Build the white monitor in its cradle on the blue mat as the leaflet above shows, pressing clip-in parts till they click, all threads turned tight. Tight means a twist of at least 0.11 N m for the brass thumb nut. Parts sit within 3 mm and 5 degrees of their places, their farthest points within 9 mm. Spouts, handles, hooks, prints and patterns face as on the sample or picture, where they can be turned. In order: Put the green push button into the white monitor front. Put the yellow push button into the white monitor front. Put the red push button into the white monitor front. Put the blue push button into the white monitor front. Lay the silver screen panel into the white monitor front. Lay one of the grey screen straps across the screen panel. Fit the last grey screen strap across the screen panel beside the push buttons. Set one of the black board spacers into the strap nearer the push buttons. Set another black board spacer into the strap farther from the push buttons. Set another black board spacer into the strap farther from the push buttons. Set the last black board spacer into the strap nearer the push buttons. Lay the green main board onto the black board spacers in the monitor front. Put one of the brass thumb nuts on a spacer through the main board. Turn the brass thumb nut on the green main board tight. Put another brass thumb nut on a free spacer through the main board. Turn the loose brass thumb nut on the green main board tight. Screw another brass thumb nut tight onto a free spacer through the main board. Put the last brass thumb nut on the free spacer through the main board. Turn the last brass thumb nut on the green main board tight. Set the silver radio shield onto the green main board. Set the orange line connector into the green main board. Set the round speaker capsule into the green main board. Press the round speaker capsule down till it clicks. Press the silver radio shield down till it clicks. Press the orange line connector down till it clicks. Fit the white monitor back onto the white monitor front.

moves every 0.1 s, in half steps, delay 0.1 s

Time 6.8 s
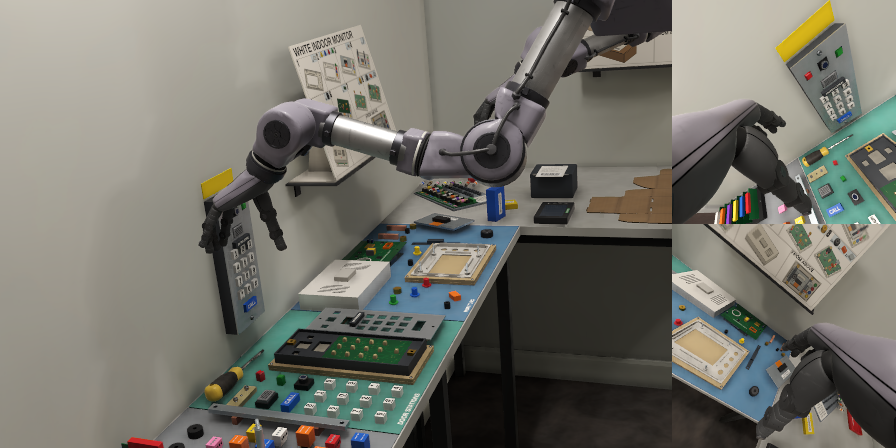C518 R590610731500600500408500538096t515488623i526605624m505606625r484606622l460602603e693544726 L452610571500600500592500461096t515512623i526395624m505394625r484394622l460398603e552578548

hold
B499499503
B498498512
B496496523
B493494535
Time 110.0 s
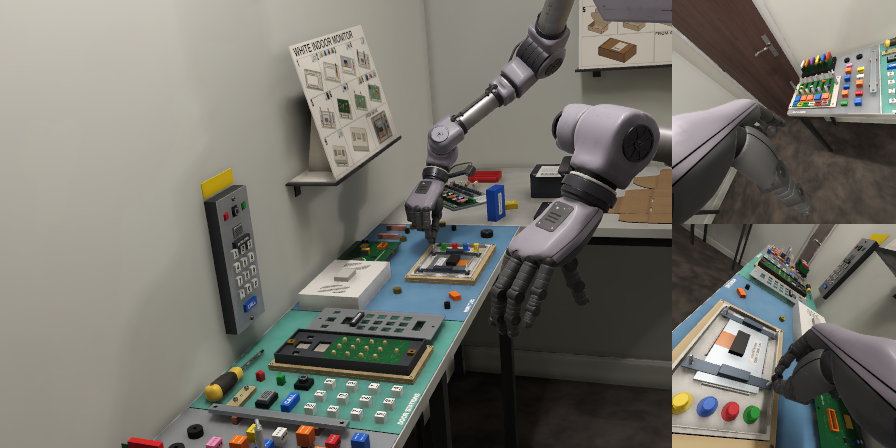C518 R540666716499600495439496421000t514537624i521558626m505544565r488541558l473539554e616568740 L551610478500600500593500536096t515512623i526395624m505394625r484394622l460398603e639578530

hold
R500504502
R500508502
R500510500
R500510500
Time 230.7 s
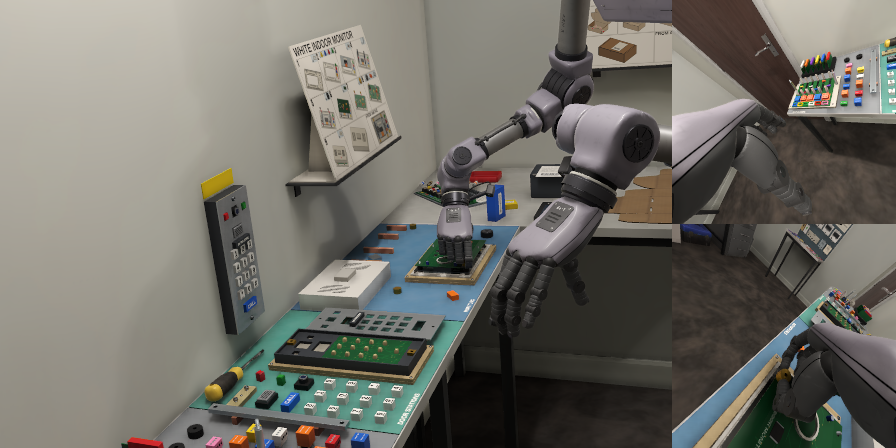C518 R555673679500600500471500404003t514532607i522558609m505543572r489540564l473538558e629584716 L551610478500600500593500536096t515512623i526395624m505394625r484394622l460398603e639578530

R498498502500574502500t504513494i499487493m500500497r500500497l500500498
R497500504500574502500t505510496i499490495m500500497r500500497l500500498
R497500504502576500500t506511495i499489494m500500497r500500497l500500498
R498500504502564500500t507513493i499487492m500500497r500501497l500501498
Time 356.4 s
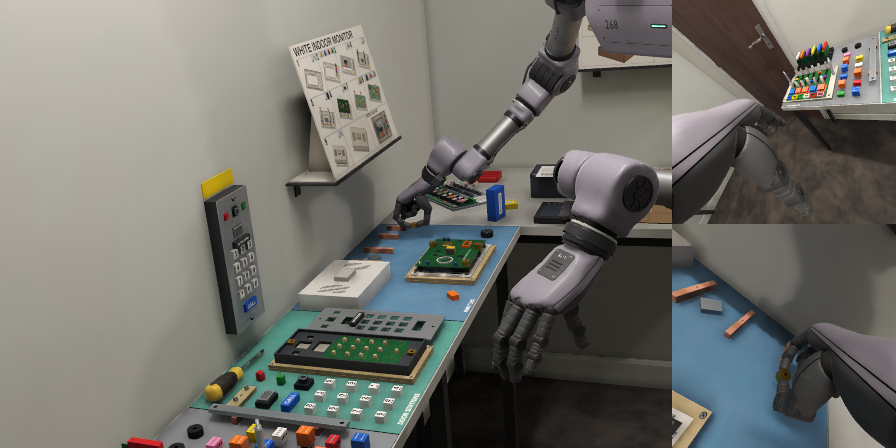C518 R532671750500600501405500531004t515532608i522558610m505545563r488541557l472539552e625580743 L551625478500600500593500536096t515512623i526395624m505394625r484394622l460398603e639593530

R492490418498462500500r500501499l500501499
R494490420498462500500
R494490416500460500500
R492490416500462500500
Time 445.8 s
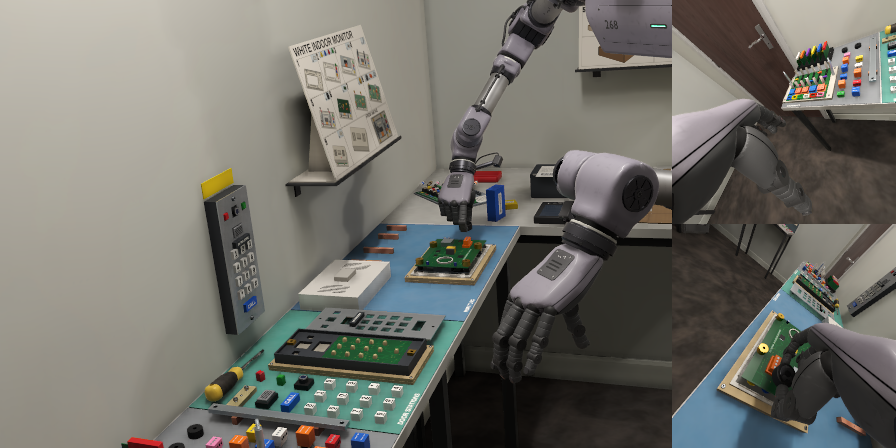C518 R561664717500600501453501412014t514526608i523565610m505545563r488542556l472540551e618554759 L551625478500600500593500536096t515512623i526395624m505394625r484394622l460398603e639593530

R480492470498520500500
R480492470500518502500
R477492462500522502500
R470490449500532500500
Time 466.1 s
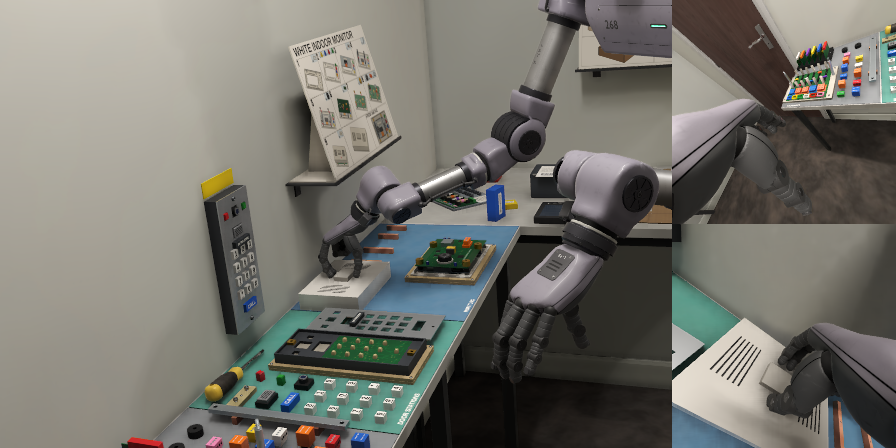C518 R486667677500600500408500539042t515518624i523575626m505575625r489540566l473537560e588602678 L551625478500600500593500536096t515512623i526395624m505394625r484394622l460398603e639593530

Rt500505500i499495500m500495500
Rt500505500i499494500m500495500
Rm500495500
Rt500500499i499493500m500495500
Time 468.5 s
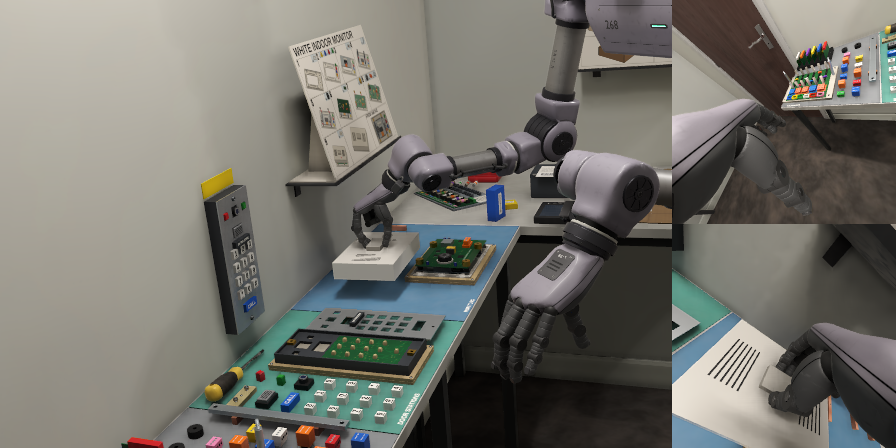C518 R510653686499600500408499539028t514520624i522563626m505564624r488542556l472539551e613607694 L551625478500600500593500536096t515512623i526395624m505394625r484394622l460398603e639593530

R597494537r500501499l500501499
R595494537
R593494537
R593494537
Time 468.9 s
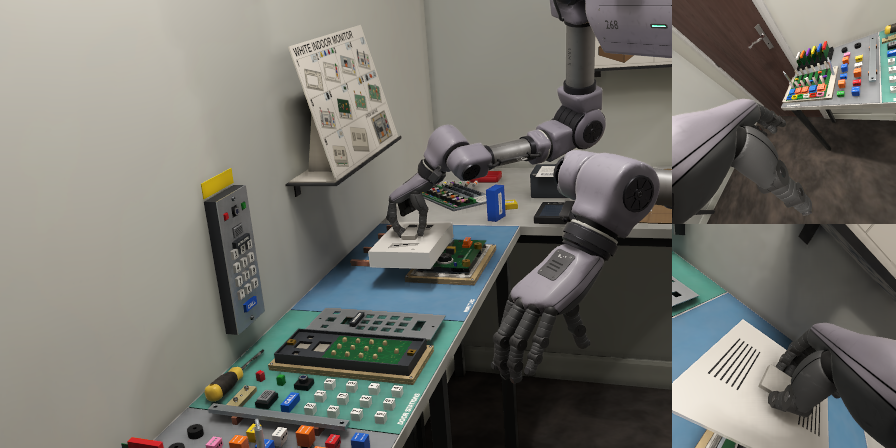C518 R530652694499600500408499539028t515520624i522563626m505564624r488543555l472540551e632603707 L551625478500600500593500536096t515512623i526395624m505394625r484394622l460398603e639593530

R591494535
R582496530
R559506523
R538520516
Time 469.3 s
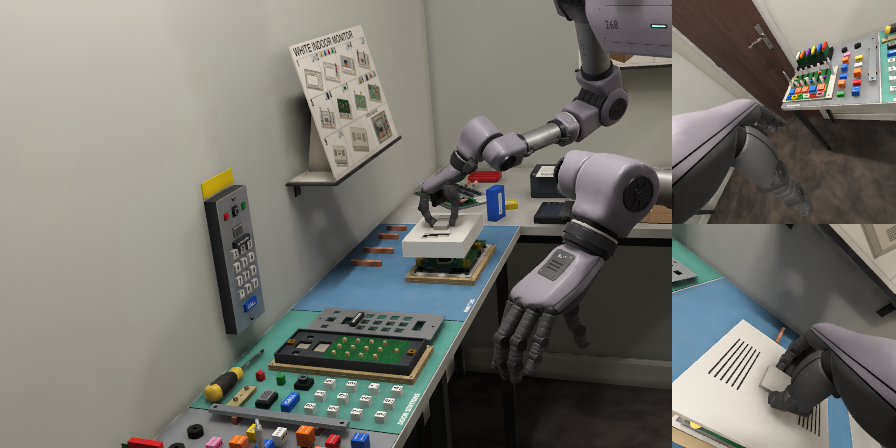C518 R548652701500600500408500539028t515520624i522563626m505564624r488543555l472540550e647594718 L551625478500600500593500536096t515512623i526395624m505394625r484394622l460398603e639593530

R517532508
R506538501
R500536498
R500530500
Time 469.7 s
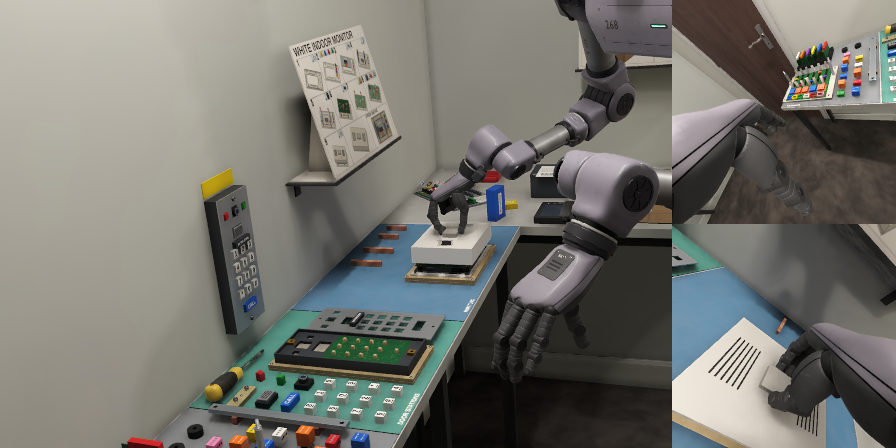C518 R550659701499600500408499539029t514520624i522563626m505564624r488543555l472540550e649594716 L551625478500600500593500536096t515512623i526395624m505394625r484394622l460398603e639593530

R502522500
R502510504
hold
hold
R501502506504502498500
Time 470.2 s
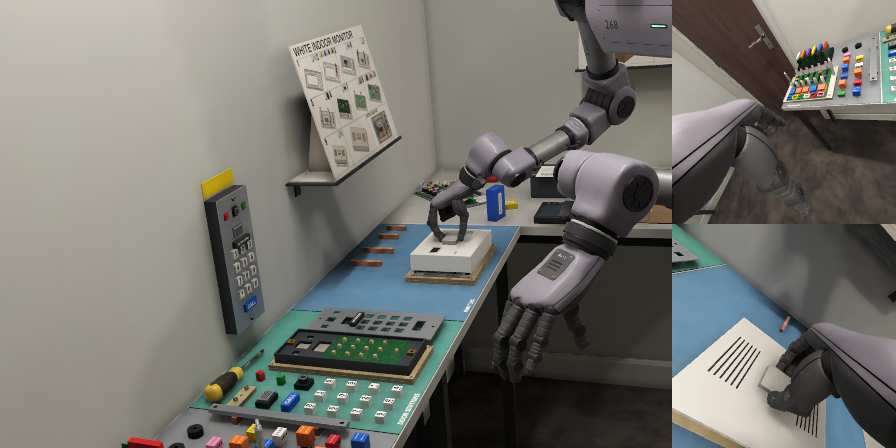C518 R549661701499600500408499538028t515520624i522563626m505563624r488543555l472540550e649595715 L551625477500600500593500536096t515512623i526395624m505394625r484394622l460398603e639593530

R499500506505502495500
R497500506505500495500t501524494m500494498
R497500508505500495500
hold
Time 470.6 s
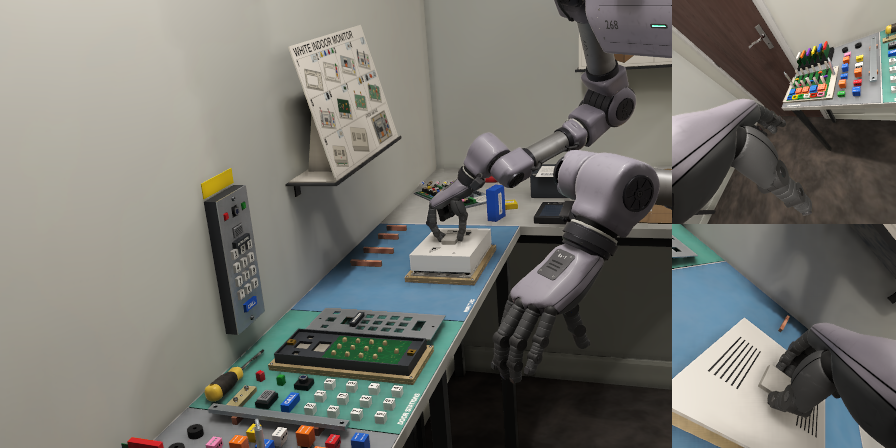C518 R549661702501600503408500539028t514520624i522563626m505563624r488543555l472540550e648596714 L551625478500600500593500536096t515512623i526395624m505394625r484394622l460398603e639593530

R498500498
hold
hold
hold
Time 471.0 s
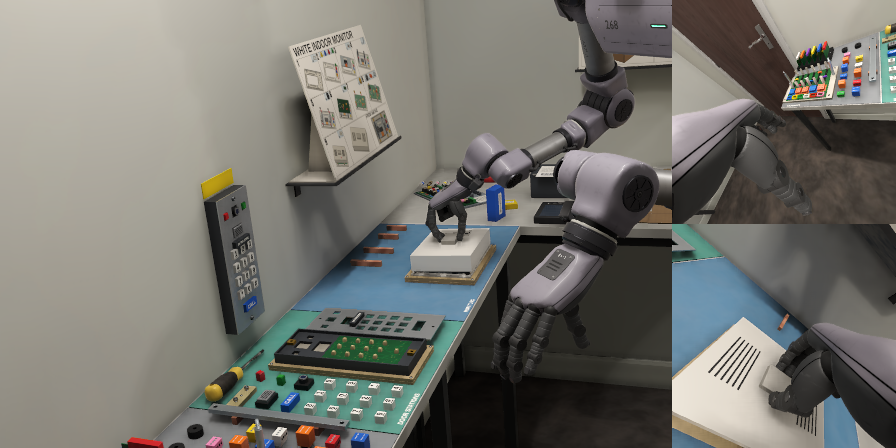C518 R549661702502600504408500539028t514520624i522563626m505564624r488543555l472540550e647597713 L551625478500600500593500536096t515512623i526395624m505394625r484394622l460398603e639593530

hold
R500496498502502502500
R498496496506502501500
R497498494506502501500
R498502496504502502500
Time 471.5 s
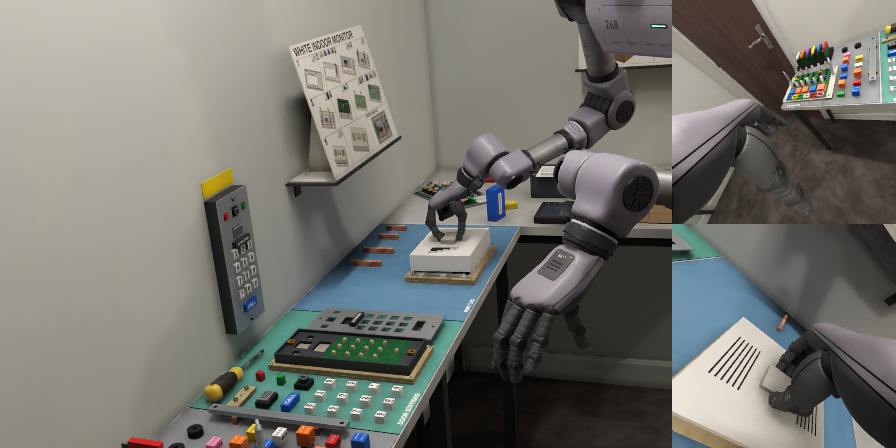C518 R548661701501600507408498540028t514520624i522563626m505564624r488543555l472540550e648598711 L551625478500600500593500536096t515512623i526395624m505394625r484394622l460398603e639593530

R500506500
R500508500502500500500
R500506500
hold
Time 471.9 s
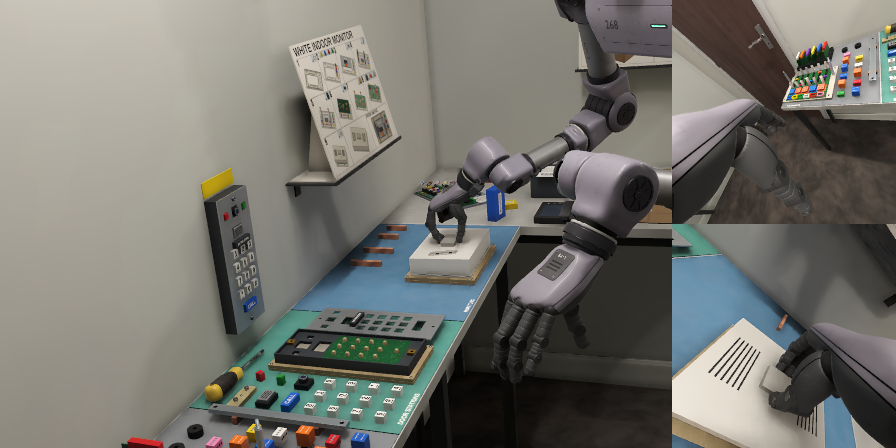C518 R548663701501600508409498541028t514520624i522563626m505564624r488543555l472540550e647598709 L551625478500600500593500536096t515512623i526395624m505394625r484394622l460398603e639593530

hold
R502506500t504523494
R504512498
R506516497
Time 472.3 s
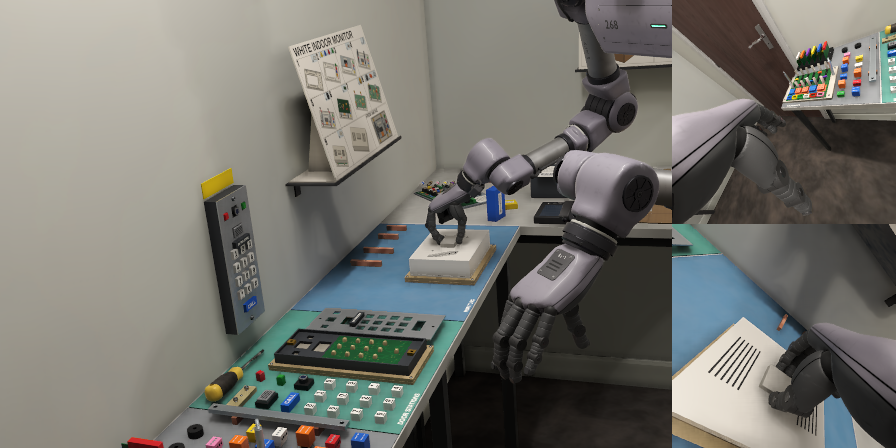C518 R548663701501600509409497540029t514519624i522562626m505564624r488543555l472540550e648598709 L551625478500600500593500536096t515512623i526395624m505394625r484394622l460398603e639593530

R508522497
R510528497
R512532497
R511534495
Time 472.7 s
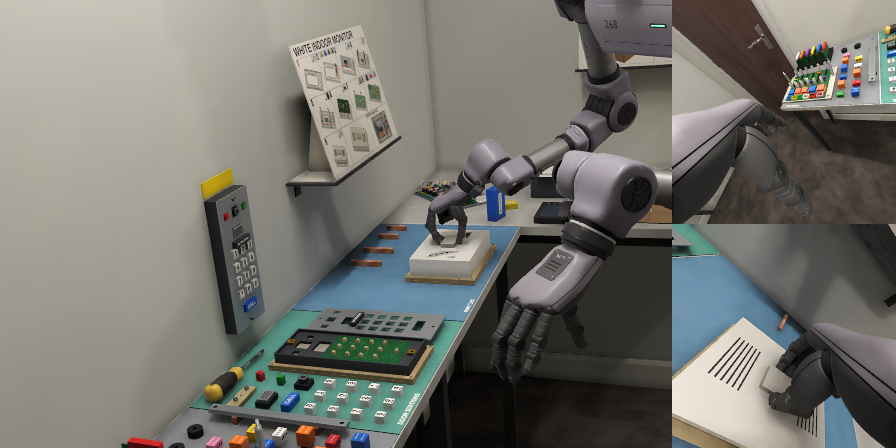C518 R548663701500600508409497540029t513519624i522562626m505563624r488543555l472540550e648598708 L551625478500600500593500536096t515512623i526395624m505394625r484394622l460398603e639592531

R511532495
R510524497
R506516497
R504508500
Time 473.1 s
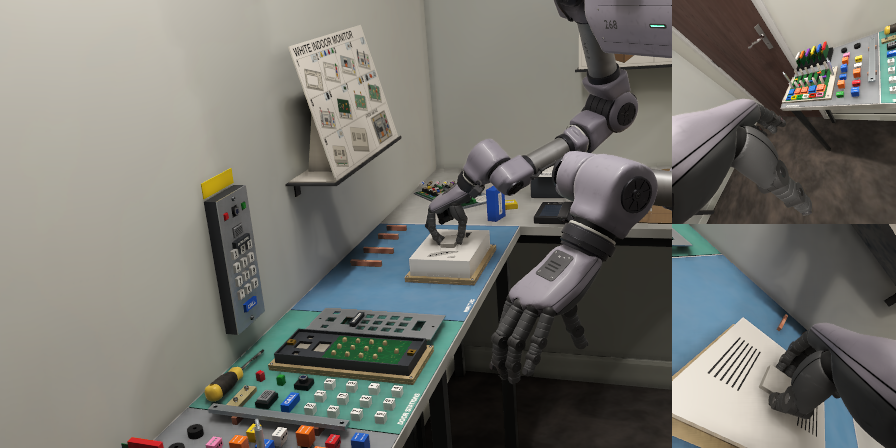C518 R548663701500600508409497541029t513519624i522562626m505563624r488543555l472540550e648599709 L551625478500600500593500536096t515512623i526395624m505394625r484394622l460398603e639593531

R502502500
R500500500
hold
hold
R500502500500502500500t501512498i499493498m500497499
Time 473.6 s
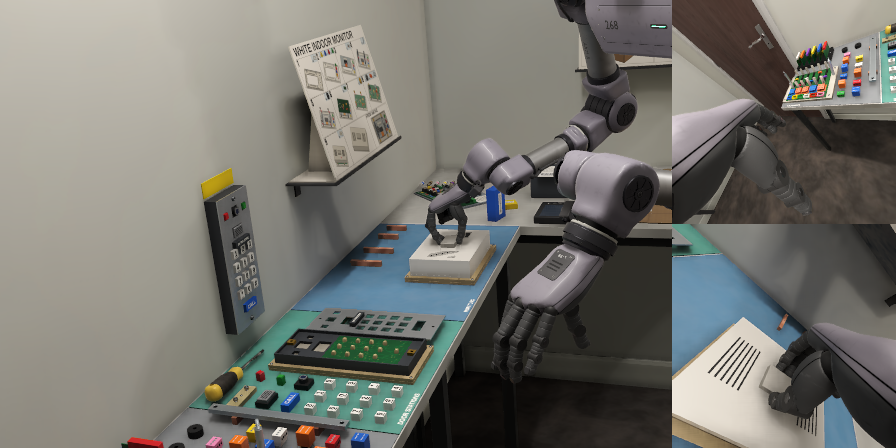C518 R548663701501600508409497540029t514519624i522562626m505563624r488543555l472540550e647598709 L551625478500600500593500536096t515512623i526395624m505394625r484394622l460398603e639593530

Rt499500500i500499500m500499500
Rt500499500i500501500m500501500
Ri500501500
R502500500t501500500i500502500m500501500
Ri500502500m500502500
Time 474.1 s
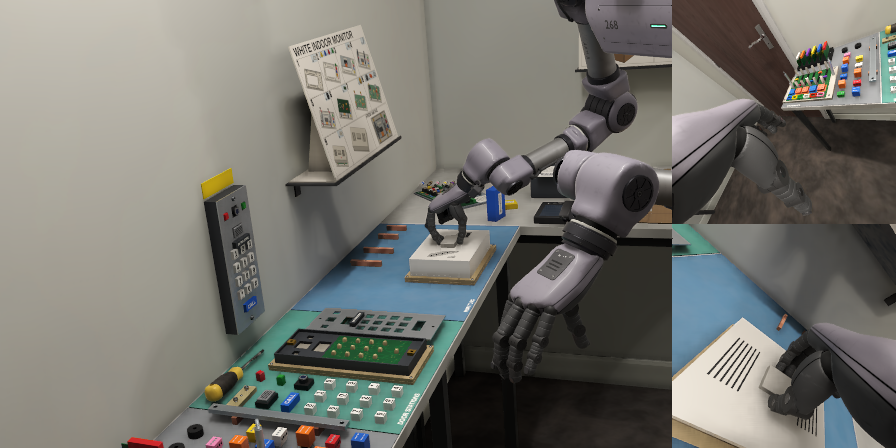C518 R548663701501600508409497541033t514517624i522564626m505565624r488543555l472540550e647598709 L551625478500600500593500536096t515512623i526395624m505394625r484394622l460398603e639593530

Rt500496500i501506500m500506500r500500501
R500496500t501494500i501513499m500512500r500498505l500499504
R500486500t501492500i502518499m500513501r500497506l501498506
R502474500500498500500t501492500m500512501r500498507l501498507
R510460497t500496500i501507500r500499505
